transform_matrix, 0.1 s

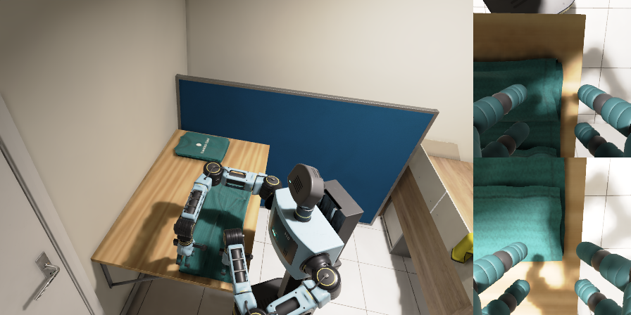R 490 -132 102, 0 -1 -100, 50 87 -1, 39, tips 19 -28 131, 19 28 131, -19 28 131, -19 -28 131. L 322 -35 102, 0 0 -100, 50 87 0, 40, tips 19 29 131, 19 -28 131, -19 -28 131, -19 28 131. Base. Camera 601 580 1259, -30 -72 -62, -94 33 8
right matrix: -0.865 0.502 -0.002 0.490 0.502 0.865 -0.005 -0.132 -0.001 -0.005 -1.000 0.102; gripper: 0.039; thumb: 0.019 -0.028 0.131; index: 0.019 0.028 0.131; middle: -0.019 0.028 0.131; ring: -0.019 -0.028 0.131
left matrix: -0.867 0.498 -0.001 0.322 0.498 0.867 0.004 -0.035 0.003 0.003 -1.000 0.102; gripper: 0.040; thumb: 0.019 0.029 0.131; index: 0.019 -0.028 0.131; middle: -0.019 -0.028 0.131; ring: -0.019 0.028 0.131
base: 0.000 0.000 0.000

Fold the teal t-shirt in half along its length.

right matrix: -0.865 0.501 -0.001 0.490 0.501 0.865 -0.006 -0.132 -0.002 -0.006 -1.000 0.093
left matrix: -0.867 0.498 -0.001 0.322 0.498 0.867 0.003 -0.035 0.002 0.003 -1.000 0.091; gripper: 0.041; index: 0.019 -0.029 0.131
